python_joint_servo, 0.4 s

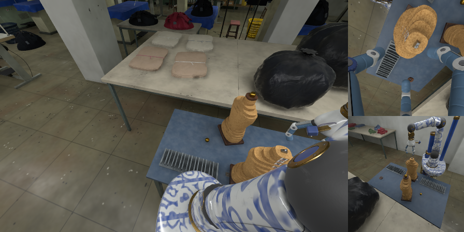R joints 19 -10 -44 104 -8 83 -37, 168 -301 429, -1 0 -100, 91 -42 -1, 77, tips 0 -47 146, 41 24 146, -40 23 147. Torso joints 506. Base. Head -7 49. Camera 19 143 808, 66 -8 -75, -12 -99 0
arm.servo_j([0.324, -0.181, -0.776, 1.818, -0.136, 1.456, -0.639])
arm.gripper.move(0.077)
arm.move_thumb(0.000, -0.047, 0.146)
arm.move_index(0.041, 0.024, 0.146)
arm.move_middle(-0.040, 0.023, 0.147)
torso.move(0.506)
base.move(0.000, 0.000, 0.000)
head.move(-0.121, 0.849)

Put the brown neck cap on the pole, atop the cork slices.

arm.servo_j([0.323, -0.183, -0.774, 1.819, -0.136, 1.456, -0.637])
arm.gripper.move(0.078)
arm.move_index(0.040, 0.023, 0.146)
base.move(-0.058, -0.040, -0.064)
head.move(-0.119, 0.850)
